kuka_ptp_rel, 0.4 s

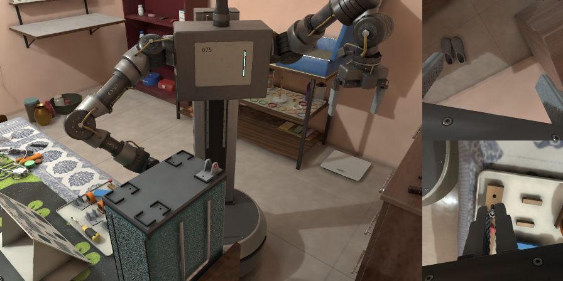R joints 51 46 -121 112 -39 -42 -103, 236 -302 553, -4 2 -100, 90 -43 -4, 8. L joints 138 22 -135 83 -74 46 140, 563 289 1129, 0 0 -100, 0 100 0, 110. Torso joints 672. Base. Camera 1321 -181 1518, -85 10 -52, 11 99 1

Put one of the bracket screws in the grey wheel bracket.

R: PTP_REL {A1 13.47, A2 6.33, A3 0.45, A4 9.30, A5 -11.71, A6 17.25, A7 -4.90}
R: GRIP(0.0)
L: PTP_REL {A1 -0.04, A2 0.12, A3 0.08, A4 0.18, A5 0.07, A6 -0.15, A7 0.15}
SET_torso({t1 0.9})
